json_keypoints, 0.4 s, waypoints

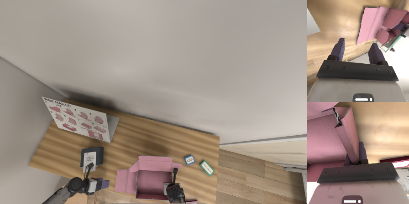R 14 -109 27, 0 0 -100, -5 -100 0, 9. L 37 305 68, -4 -64 -76, -4 -76 65, 65. Base. Head 0 69. Camera 216 0 977, 36 0 -93, 0 -100 0
{"right": {"points": [14.0, -108.8, 146.8, 14.6, -94.2, 26.8, 13.2, -123.1, 26.8]}, "left": {"points": [41.3, 382.0, 159.2, 35.3, 272.3, 95.0, 38.8, 337.0, 40.2]}, "base": [0.0, 0.0, 0.000], "head": [0.000, 1.200]}

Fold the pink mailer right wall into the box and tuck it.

{"right": {"points": [14.5, -108.6, 132.8, 14.7, -95.4, 12.8, 13.2, -121.8, 12.8]}, "left": {"points": [41.8, 381.7, 159.4, 35.8, 272.0, 95.1, 39.3, 336.7, 40.3]}, "base": [0.0, -0.1, 0.000], "head": [-0.002, 1.200]}
